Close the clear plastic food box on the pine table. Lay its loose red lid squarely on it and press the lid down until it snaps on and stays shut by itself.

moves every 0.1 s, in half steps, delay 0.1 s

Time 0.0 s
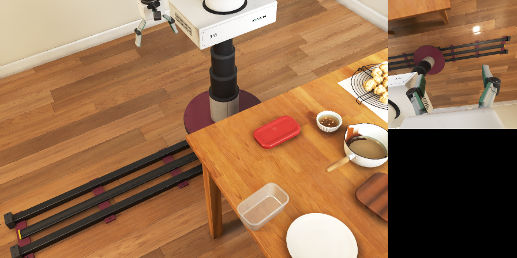C548 R450704544500600500411500454126e508565618

hold
R511502495500506500500
R527506486500512500500
R549512472502524499500
R571518461502532499500
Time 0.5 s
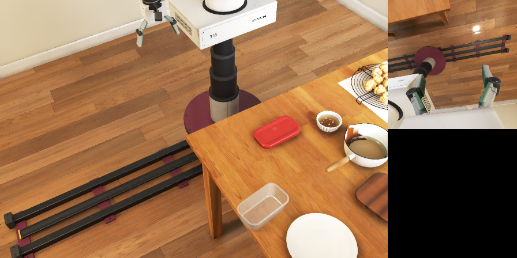C548 R451705543500600500410500457126e508565617

R590524450502540499500
R608528441502544499500
R616530436502544499500
R621532432502546499500
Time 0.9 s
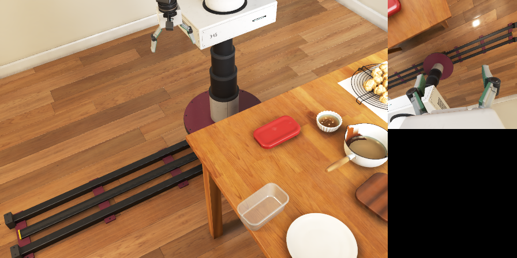C548 R465708536500600501403500476126e508566614

R621532432500546497500
R624532433500546497500
R624530433500546497500
R624530433500546497500
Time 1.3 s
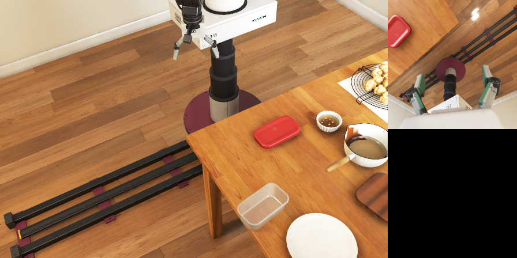C548 R487714523500600502400500506126e509567604

R623530431500546497500
R621532432500546497500
R621532432500544497500
R624532433500544497500
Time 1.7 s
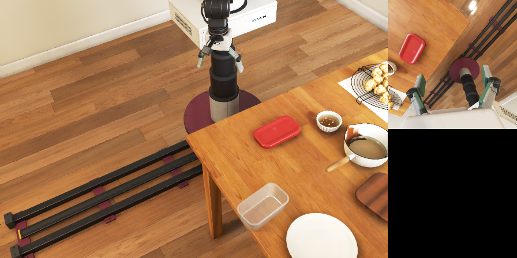C548 R508719512501600503405500532126e513570593

R624532433502546496500
R623534431502546496500
R620540433500546497500
R618548434500546497500
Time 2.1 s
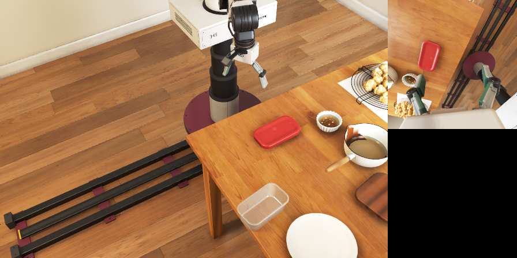C548 R528725500503600503417500556126e519575580

R611562439500546497500
R604576442500546497500
R587594449502544499500
R570606460502542499500
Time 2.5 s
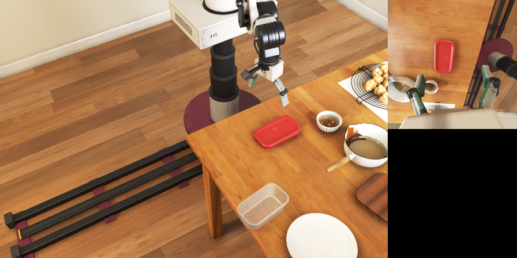C548 R546736490504600503435500576126e528583567

R547608473502536499500
R528598484500530497500
R513576493500520497500
R503554498
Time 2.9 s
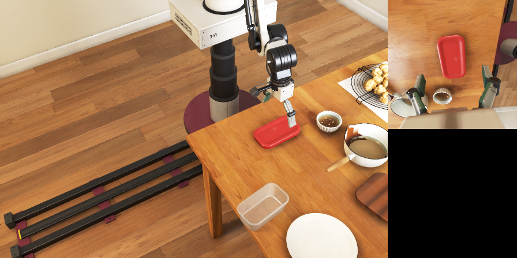C548 R555753486505600503452500588126e535596552

R500532500500504500500
R500516500
hold
hold
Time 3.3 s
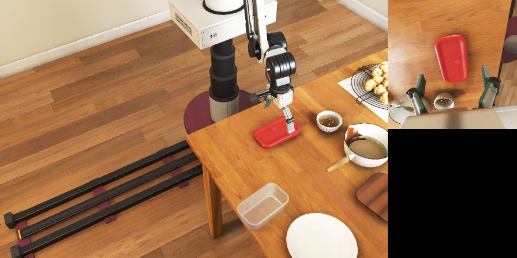C548 R555759485505600503455500589126e536601547

hold
R501514502500500500493
R500532503
R501554504
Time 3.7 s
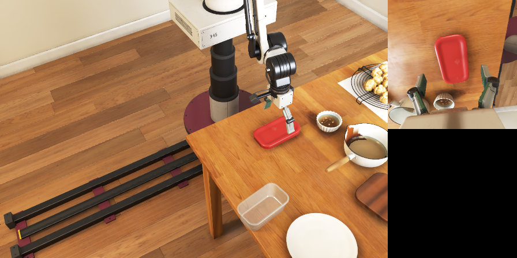C548 R555760486505600503455500589119e536602547

R501566504
R501568504
R502562503
R500548503
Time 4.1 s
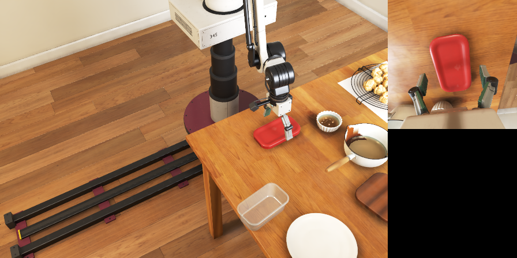C548 R555770486505600503455500589119e538609541

R500534503500500500465
R500522500
R500512500
hold
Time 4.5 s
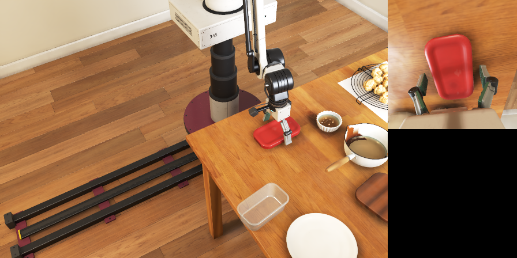C548 R555776487505600503455500589119e539615537

hold
hold
hold
hold
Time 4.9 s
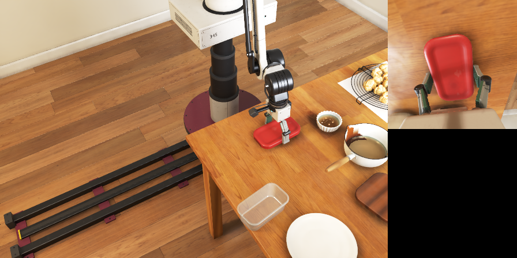C548 R555776487505600503455500589095e539615537

hold
hold
R500486500
R500470500
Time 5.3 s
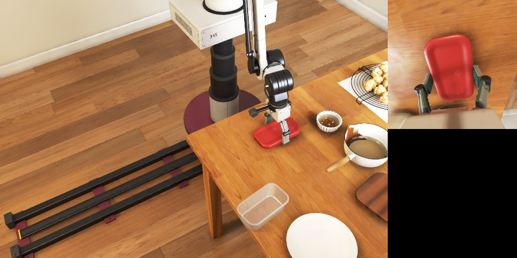C548 R555776487505600503455500589094e539615537

R500448497
R499430491500498500500
R493412473498496501500
R486402456498494501500
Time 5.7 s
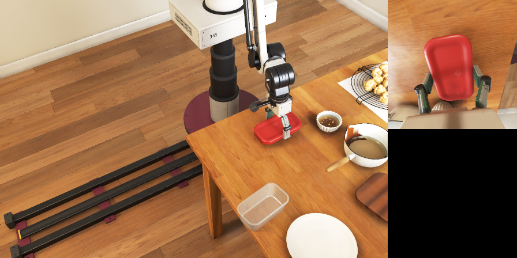C548 R555768486505600503454500589094e538610541

R478410429498494501500
R472428407498494501500
R468456387498494501500
R466476379497494502500
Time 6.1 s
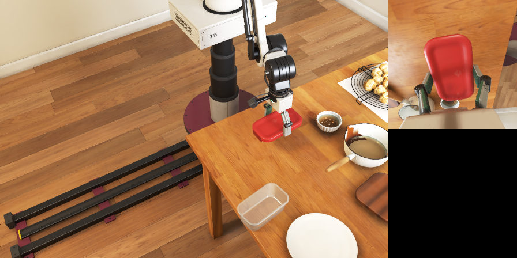C548 R551753474504600503451500587094e534601547

R464492375497494502500
R463498374497494502500
R463500374497494502500
R463502371497494502500
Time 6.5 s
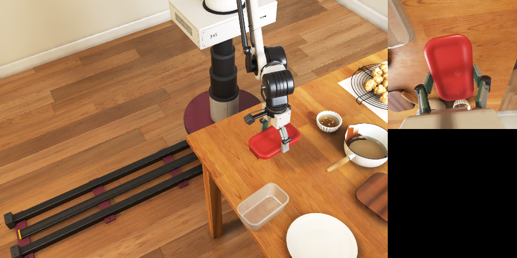C548 R545751453503600502448500586094e530607541

R465502373497494502500
R465502373497494502500
R465502373497494502500
R464502375497494502500
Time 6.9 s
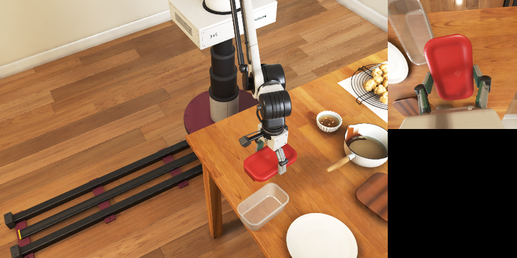C548 R539751432502600502445499584094e527618533

R465506380497494502500
R468510387
R472516404497496502500
R478522422
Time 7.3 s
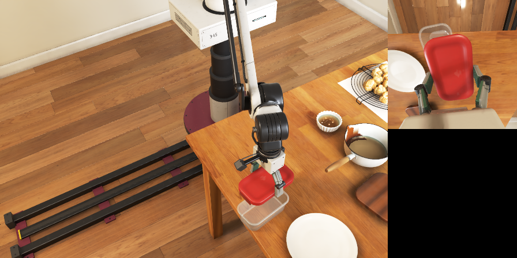C548 R534752412501600502443499582094e525634525

R485524449
R492524471497498500500
R497518490
hold
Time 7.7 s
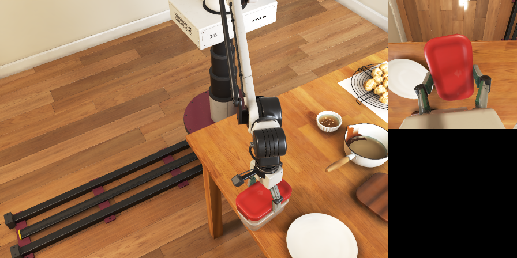C548 R531756404500600500442500581094e523646520

hold
hold
hold
R503508498503500508500
R506514498505500514500
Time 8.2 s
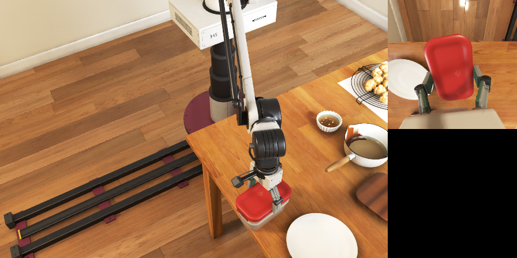C548 R531756404500600500441500581094e523647520

R510520497507502520500
R509518499506502518500
R504516499505502514500
R500516500
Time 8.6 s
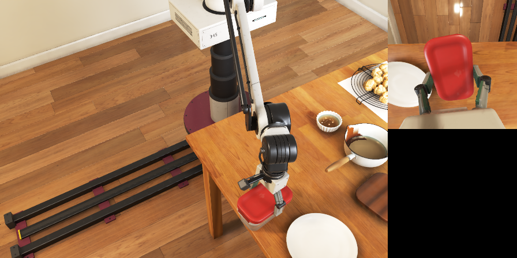C548 R532759403491599504442492581094e526653519

R496514501
R490508503
R490506503499500496500
R490506503497500492500
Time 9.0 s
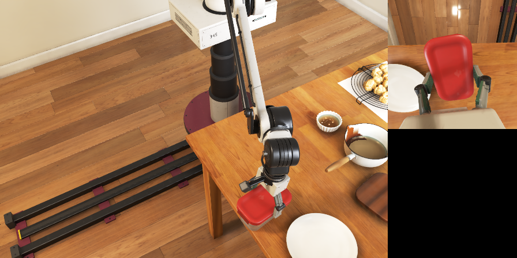C548 R532761403489599505443490581094e527656518

R493508500495500489500
R494510502493500487500
R496514501493498487500
R496516501495498489500
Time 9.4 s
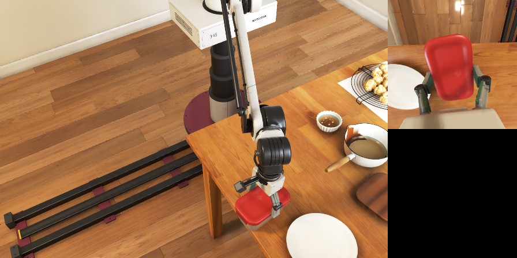C548 R531762404495600502442495582094e525653519

R496516498
R496514498496500498500
hold
hold
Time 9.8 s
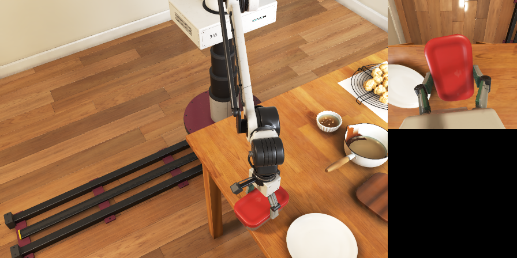C548 R530764404499600500442500581094e523652519

hold
R500510500
R500516500
R500520500
R500524500
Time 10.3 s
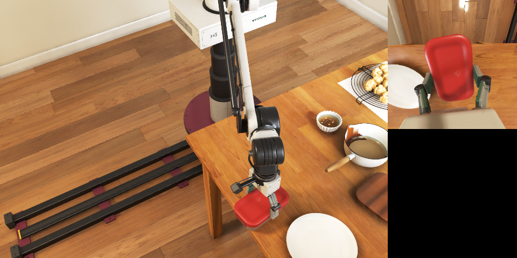C548 R530765404499600499442500581094e523652519

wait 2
R500518500
R500510500
R500502500
R500494500
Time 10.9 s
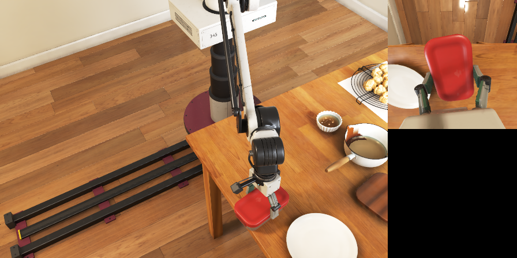C548 R530765404499600499442500581094e523652519

R500488500
R500484500
hold
hold
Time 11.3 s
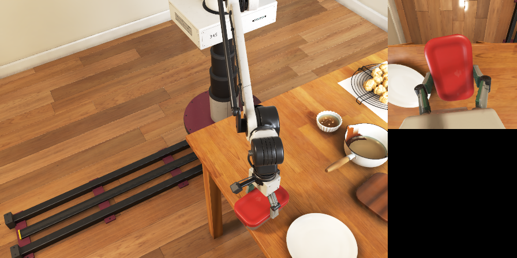C548 R530764404499600500442500581094e523651519

hold
hold
R500506500
R500514500
R500516500
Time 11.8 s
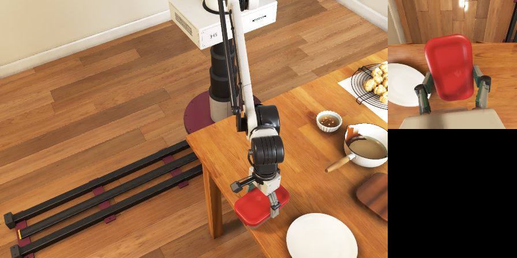C548 R530763404499600500442500581094e523651519

R500510500500500500531
R500504500
hold
hold
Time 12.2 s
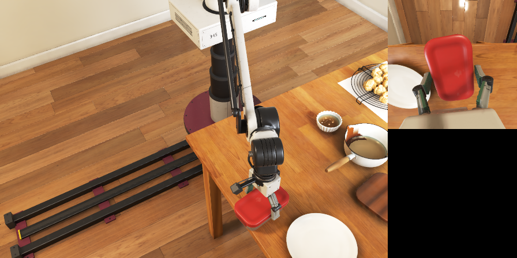C548 R530765404499600500442500581109e523652519

hold
hold
R500498500
R500488500
R500474500
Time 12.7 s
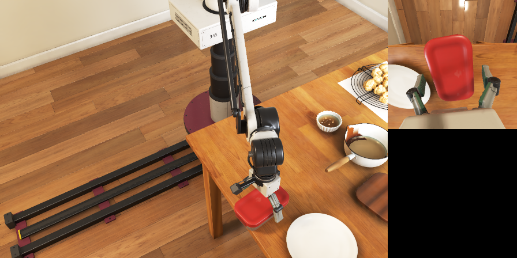C548 R530765404499600500442500581126e523653519

R500454500
R500438500
R500420500
R500408500
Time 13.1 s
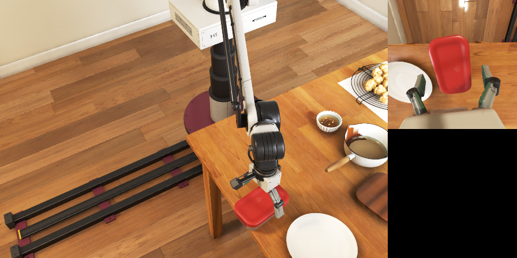C548 R530757404499600500442500581126e523648520

R500410500
R500418500
R500436500
R500452500
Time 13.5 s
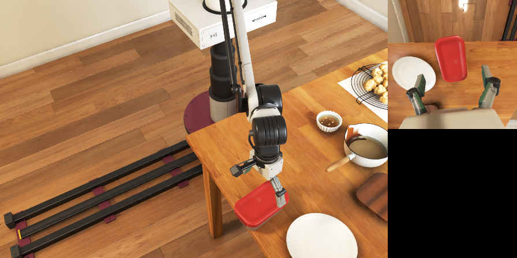C548 R530743404499600500442500581126e523639522

R500470500
hold
hold
hold
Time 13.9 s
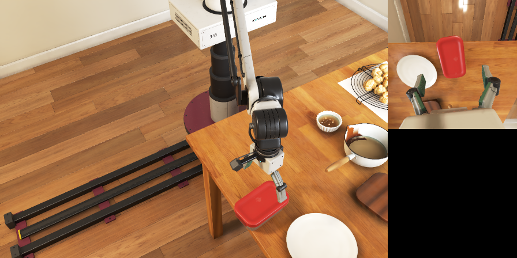C548 R530738404499600500442500581126e523636524

hold
hold
hold
hold
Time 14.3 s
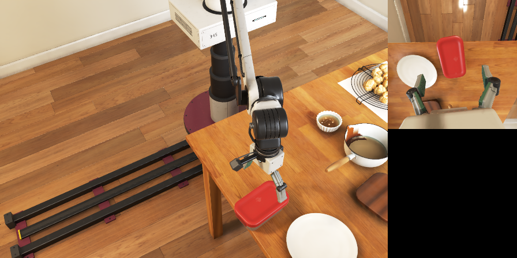C548 R530738404499600500442500581126e523636524

hold
hold
hold
hold
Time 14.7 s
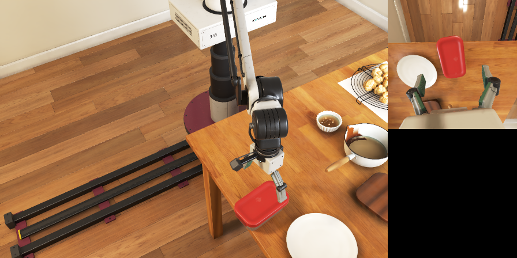C548 R530738404499600500442500581126e523636524

done
